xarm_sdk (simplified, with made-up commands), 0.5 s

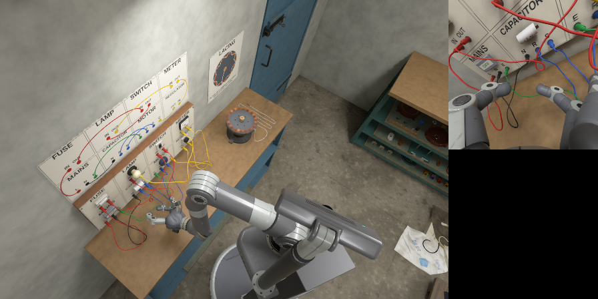R 450 471 956, 70 66 -27, 40 -68 -61, 47, tips 0 -35 161, 30 124 157, 0 35 166, -30 125 157. Base. Camera -119 443 2381, 47 -26 -85, -38 -92 7
arm.set_servo_cartesian([450.1, 470.6, 956.4, -113.9, -48.0, -28.6])
arm.set_gripper_position(260)
arm.move_thumb(0.0, -34.7, 161.1)
arm.move_index(30.3, 124.5, 156.9)
arm.move_middle(0.0, 35.2, 166.0)
arm.move_ring(-30.3, 124.8, 156.8)
base.move(0.0, 0.0, 0.0)

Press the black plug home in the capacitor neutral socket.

arm.set_servo_cartesian([394.3, 458.4, 977.9, -132.0, -44.5, -7.8])
arm.set_gripper_position(382)
arm.move_thumb(0.0, -46.8, 174.3)
arm.move_index(30.3, 124.4, 157.0)
arm.move_middle(0.0, 45.4, 177.0)
arm.move_ring(-30.3, 124.4, 157.7)
